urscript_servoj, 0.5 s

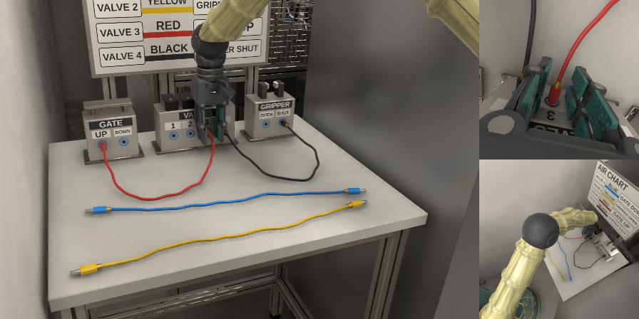R joints 132 11 -19 80 9 -51 16, 831 -504 59, 0 0 -100, 68 73 0, 30. Torso joints 557. Base. Camera 312 386 511, 39 -80 -45, -89 -45 3
servoj([2.2953, 0.1973, -0.3255, 1.4007, 0.1540, -0.8894, 0.2869])
rq_move(186)
set_torso([0.557])
set_base([0.000, 0.000, 0.0000])

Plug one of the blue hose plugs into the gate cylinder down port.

servoj([2.3619, 0.1617, -0.2744, 1.4411, 0.1034, -0.9192, 0.1855])
rq_move(154)
set_base([0.000, 0.000, -0.0006])
